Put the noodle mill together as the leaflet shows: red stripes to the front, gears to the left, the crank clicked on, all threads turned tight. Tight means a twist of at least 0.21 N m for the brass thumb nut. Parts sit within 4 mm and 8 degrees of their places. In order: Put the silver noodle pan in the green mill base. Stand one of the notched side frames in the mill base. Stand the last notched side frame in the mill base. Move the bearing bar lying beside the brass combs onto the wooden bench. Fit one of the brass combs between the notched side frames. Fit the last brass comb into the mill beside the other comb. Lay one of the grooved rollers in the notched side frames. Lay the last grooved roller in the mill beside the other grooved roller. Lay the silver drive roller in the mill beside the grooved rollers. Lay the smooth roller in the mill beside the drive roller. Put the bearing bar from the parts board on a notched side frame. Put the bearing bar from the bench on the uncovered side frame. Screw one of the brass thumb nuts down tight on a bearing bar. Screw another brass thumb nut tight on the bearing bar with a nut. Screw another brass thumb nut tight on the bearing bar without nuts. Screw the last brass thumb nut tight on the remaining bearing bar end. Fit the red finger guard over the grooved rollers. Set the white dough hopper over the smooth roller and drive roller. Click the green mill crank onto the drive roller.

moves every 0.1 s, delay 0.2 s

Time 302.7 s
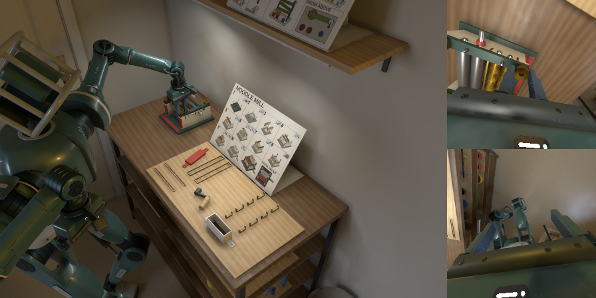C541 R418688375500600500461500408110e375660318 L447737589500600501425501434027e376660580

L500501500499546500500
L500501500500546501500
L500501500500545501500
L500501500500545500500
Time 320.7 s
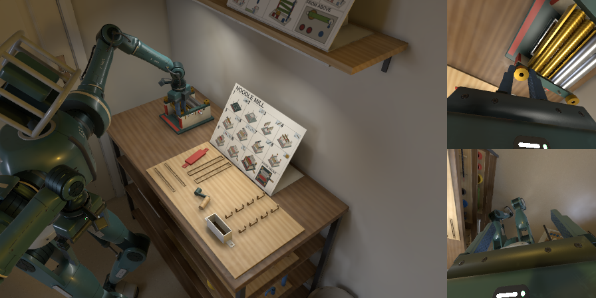C541 R418688375500600500461500408110e375660318 L447738589500600501562499578027e388640571

L500500499500546501500
L500500499500546500500
L500500499499546500500
L500500500499546500500
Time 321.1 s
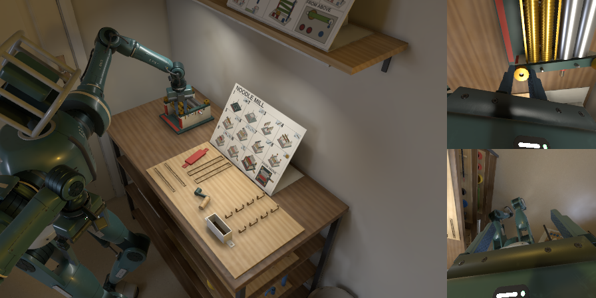C541 R418688375500600500461500408110e375660318 L447738589500600501598500520027e384645574

L500500500500546500500
L500500500500546500500
L500500500500546501500
L500500500500546501500
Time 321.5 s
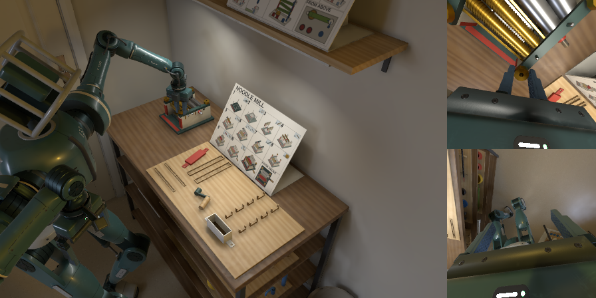C541 R418688375500600500461500408110e375660318 L447738589500600501588500452027e382649577

L500500500500546500500
L500500500500546500500
L500500500500546500500
L500500500500545500500
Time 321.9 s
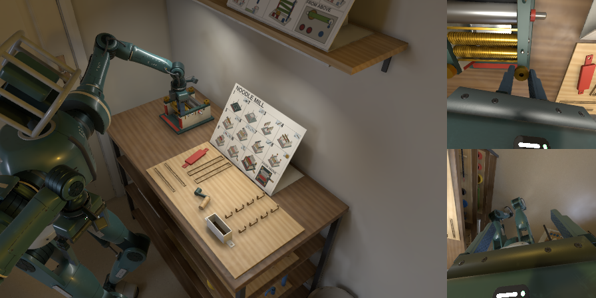C541 R418688375500600500461500408110e375660318 L447738589500600501527501404027e380653578

L500500500500546500500
L500500500500546500500
L500500500500546500500
L500500500500546501500
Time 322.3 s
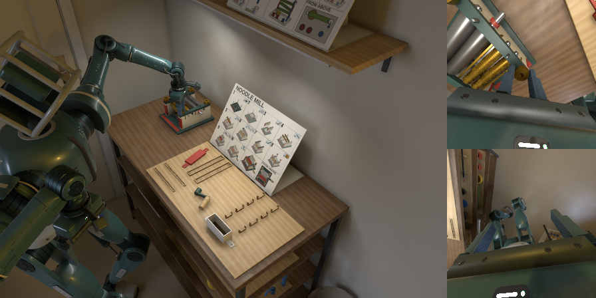C541 R418688375500600500461500408110e375660318 L447738589500600501467501406027e379654579

L500500500500546501500
L500500500500545500500
L500500500500545500500
L500500500500546500500
